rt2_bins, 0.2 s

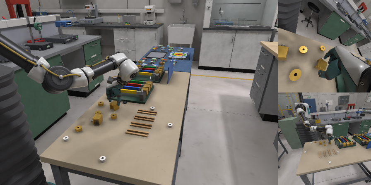R 457 -383 897, 0 0 -100, 16 99 0, 30, tips 15 15 124, 15 78 125, 6 43 74, -10 40 66, -21 39 60. Base. Camera -246 -981 1381, 77 48 -43, 53 -85 -1

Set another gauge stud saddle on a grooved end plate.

0 128 127 122 128 128 129 174 128 128 128 128 128 128 128 128 128 128 128 128 128 128 128 128 128 128
